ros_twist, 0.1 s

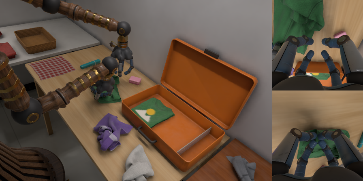R 573 -63 54, -1 41 -91, 73 63 27, 12, tips 0 -17 175, 13 -1 173, 0 15 173, -13 -1 172. L 763 -14 119, -1 1 -100, 67 74 0, 42, tips 0 31 179, 31 0 179, 0 -30 179, -31 0 179. Base. Camera 101 -931 850, 52 59 -61, 79 -61 8

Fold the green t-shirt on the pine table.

right_twist: {linear: {x: -0.013, y: -0.001, z: -0.006}, angular: {x: 0.07, y: 0.02, z: 0.00}}
right_gripper: {position: 0.000}
right_thumb: {thumb_x: 0.000, thumb_y: 0.000, thumb_z: 0.000}
right_index: {index_x: 0.000, index_y: 0.000, index_z: 0.000}
right_middle: {middle_x: 0.000, middle_y: 0.000, middle_z: 0.000}
right_ring: {ring_x: 0.000, ring_y: 0.000, ring_z: 0.000}
left_twist: {linear: {x: -0.006, y: -0.057, z: -0.035}, angular: {x: 0.02, y: 0.00, z: -0.12}}
left_gripper: {position: 0.042}
left_thumb: {thumb_x: 0.000, thumb_y: 0.000, thumb_z: 0.000}
left_index: {index_x: 0.000, index_y: 0.000, index_z: 0.000}
left_middle: {middle_x: 0.000, middle_y: 0.000, middle_z: 0.000}
left_ring: {ring_x: 0.000, ring_y: 0.000, ring_z: 0.000}
cmd_vel: {linear: {x: 0.000, y: 0.000}, angular: {z: 0.00}}
